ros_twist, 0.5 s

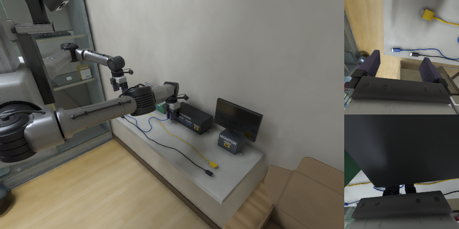R 635 67 40, 0 1 -100, 30 -95 -1, 15. L 420 331 129, 0 0 -100, 31 -95 0, 94. Base. Camera 239 -767 637, 37 76 -53, 90 -43 0

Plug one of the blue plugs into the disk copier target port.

right_twist: {linear: {x: 0.002, y: 0.000, z: 0.011}, angular: {x: 0.00, y: 0.00, z: 0.00}}
right_gripper: {position: 0.036}
left_twist: {linear: {x: 0.003, y: 0.000, z: -0.002}, angular: {x: 0.00, y: 0.01, z: 0.05}}
left_gripper: {position: 0.054}
cmd_vel: {linear: {x: -0.001, y: 0.000}, angular: {z: -0.001}}
